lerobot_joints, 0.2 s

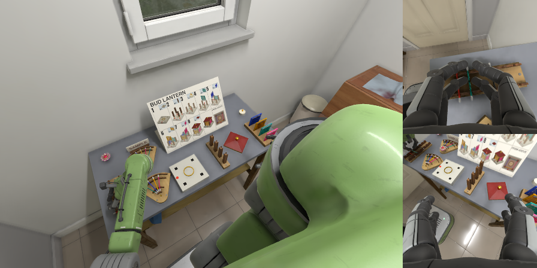R joints 88 -41 92 53 153 164 97, 254 -458 211, 63 35 -70, 48 -88 -1, 126, tips 18 -74 147, 18 74 147, -18 74 147, -18 -74 147. L joints -31 -1 41 50 96 129 -35, 486 124 54, 12 62 -78, 97 -24 -5, 7, tips 18 11 146, 18 -12 146, -18 -12 147, -18 11 146. Torso joints 752. Base. Camera 94 -44 811, 50 -34 -79, -56 -83 0
{"right_j1.pos": 87.6, "right_j2.pos": -41.4, "right_j3.pos": 91.7, "right_j4.pos": 52.9, "right_j5.pos": 152.6, "right_j6.pos": 163.9, "right_j7.pos": 97.1, "right_grip.pos": 100, "right_thumb_x.pos": 18.4, "right_thumb_y.pos": -73.8, "right_thumb_z.pos": 146.7, "right_index_x.pos": 18.4, "right_index_y.pos": 73.6, "right_index_z.pos": 146.7, "right_middle_x.pos": -18.4, "right_middle_y.pos": 73.6, "right_middle_z.pos": 146.7, "right_ring_x.pos": -18.4, "right_ring_y.pos": -73.6, "right_ring_z.pos": 146.7, "left_j1.pos": -31.1, "left_j2.pos": -0.7, "left_j3.pos": 40.7, "left_j4.pos": 50.5, "left_j5.pos": 96.3, "left_j6.pos": 129.3, "left_j7.pos": -34.7, "left_grip.pos": 5, "left_thumb_x.pos": 18.4, "left_thumb_y.pos": 11.4, "left_thumb_z.pos": 146.3, "left_index_x.pos": 18.4, "left_index_y.pos": -11.5, "left_index_z.pos": 146.2, "left_middle_x.pos": -18.4, "left_middle_y.pos": -11.6, "left_middle_z.pos": 146.6, "left_ring_x.pos": -18.4, "left_ring_y.pos": 11.3, "left_ring_z.pos": 146.4, "t1.pos": 751.7, "forward.pos": 0.0, "left.pos": 0.0, "turn_left.pos": 0.0}

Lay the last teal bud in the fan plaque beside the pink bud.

{"right_j1.pos": 87.6, "right_j2.pos": -41.4, "right_j3.pos": 91.7, "right_j4.pos": 52.8, "right_j5.pos": 152.6, "right_j6.pos": 163.9, "right_j7.pos": 97.1, "right_grip.pos": 100, "right_thumb_x.pos": 18.4, "right_thumb_y.pos": -73.8, "right_thumb_z.pos": 146.7, "right_index_x.pos": 18.4, "right_index_y.pos": 73.6, "right_index_z.pos": 146.7, "right_middle_x.pos": -18.4, "right_middle_y.pos": 73.6, "right_middle_z.pos": 146.7, "right_ring_x.pos": -18.4, "right_ring_y.pos": -73.6, "right_ring_z.pos": 146.7, "left_j1.pos": -29.6, "left_j2.pos": 2.4, "left_j3.pos": 39.3, "left_j4.pos": 47.9, "left_j5.pos": 95.4, "left_j6.pos": 133.0, "left_j7.pos": -31.1, "left_grip.pos": 5, "left_thumb_x.pos": 18.4, "left_thumb_y.pos": 10.7, "left_thumb_z.pos": 146.3, "left_index_x.pos": 18.4, "left_index_y.pos": -11.6, "left_index_z.pos": 146.1, "left_middle_x.pos": -18.4, "left_middle_y.pos": -11.9, "left_middle_z.pos": 146.5, "left_ring_x.pos": -18.4, "left_ring_y.pos": 11.7, "left_ring_z.pos": 146.3, "t1.pos": 751.6, "forward.pos": 0.0, "left.pos": 0.0, "turn_left.pos": 0.0}
